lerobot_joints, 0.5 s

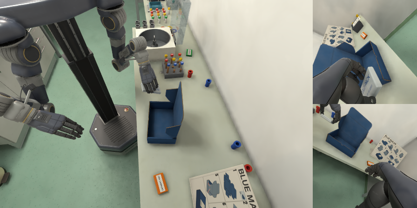R joints 56 26 -27 125 61 -115 -31, 368 -235 254, 6 6 -100, 70 71 9, 96, tips 15 -12 123, 21 106 124, 4 106 125, -12 107 122, -28 104 102. L joints 33 -2 -24 137 11 -101 -36, 350 207 184, 6 20 -98, -88 47 4, 51, tips 16 -9 124, 21 -76 126, 4 -73 125, -12 -67 121, -27 -69 109. Torso joints 646. Base. Camera 820 -116 838, -44 36 -82, 63 78 0
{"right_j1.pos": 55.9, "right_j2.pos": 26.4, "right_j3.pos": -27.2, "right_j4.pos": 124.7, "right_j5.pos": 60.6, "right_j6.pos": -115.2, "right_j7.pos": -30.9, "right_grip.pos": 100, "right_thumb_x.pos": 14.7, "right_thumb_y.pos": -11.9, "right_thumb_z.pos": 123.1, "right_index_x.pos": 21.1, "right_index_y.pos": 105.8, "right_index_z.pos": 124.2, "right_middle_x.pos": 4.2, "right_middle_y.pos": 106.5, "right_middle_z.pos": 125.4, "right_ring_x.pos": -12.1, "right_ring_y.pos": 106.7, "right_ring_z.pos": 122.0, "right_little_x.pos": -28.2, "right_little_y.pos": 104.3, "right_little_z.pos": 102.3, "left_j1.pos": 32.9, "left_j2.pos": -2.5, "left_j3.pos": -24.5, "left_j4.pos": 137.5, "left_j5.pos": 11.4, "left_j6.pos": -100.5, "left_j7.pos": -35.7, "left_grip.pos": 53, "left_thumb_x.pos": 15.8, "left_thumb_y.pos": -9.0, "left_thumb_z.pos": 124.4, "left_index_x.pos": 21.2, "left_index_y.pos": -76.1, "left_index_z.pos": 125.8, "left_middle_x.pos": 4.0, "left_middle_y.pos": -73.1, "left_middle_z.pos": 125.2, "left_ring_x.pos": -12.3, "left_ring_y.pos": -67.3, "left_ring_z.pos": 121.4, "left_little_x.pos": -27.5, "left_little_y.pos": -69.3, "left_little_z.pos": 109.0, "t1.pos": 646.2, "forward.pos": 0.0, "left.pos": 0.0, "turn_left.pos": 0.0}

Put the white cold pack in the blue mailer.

{"right_j1.pos": 56.0, "right_j2.pos": 26.4, "right_j3.pos": -27.1, "right_j4.pos": 124.9, "right_j5.pos": 60.7, "right_j6.pos": -115.3, "right_j7.pos": -30.9, "right_grip.pos": 100, "right_thumb_x.pos": 14.7, "right_thumb_y.pos": -12.1, "right_thumb_z.pos": 123.2, "right_index_x.pos": 21.2, "right_index_y.pos": 105.9, "right_index_z.pos": 124.4, "right_middle_x.pos": 4.3, "right_middle_y.pos": 106.7, "right_middle_z.pos": 125.3, "right_ring_x.pos": -12.1, "right_ring_y.pos": 106.7, "right_ring_z.pos": 122.0, "right_little_x.pos": -28.1, "right_little_y.pos": 104.4, "right_little_z.pos": 102.5, "left_j1.pos": 30.0, "left_j2.pos": 13.4, "left_j3.pos": -33.1, "left_j4.pos": 119.8, "left_j5.pos": 19.1, "left_j6.pos": -94.8, "left_j7.pos": -32.2, "left_grip.pos": 38, "left_thumb_x.pos": 16.9, "left_thumb_y.pos": -35.0, "left_thumb_z.pos": 120.4, "left_index_x.pos": 20.0, "left_index_y.pos": -56.7, "left_index_z.pos": 121.7, "left_middle_x.pos": 4.7, "left_middle_y.pos": -64.9, "left_middle_z.pos": 122.9, "left_ring_x.pos": -12.3, "left_ring_y.pos": -67.7, "left_ring_z.pos": 121.4, "left_little_x.pos": -27.4, "left_little_y.pos": -69.1, "left_little_z.pos": 109.0, "t1.pos": 646.1, "forward.pos": 0.1, "left.pos": -0.2, "turn_left.pos": 0.0}
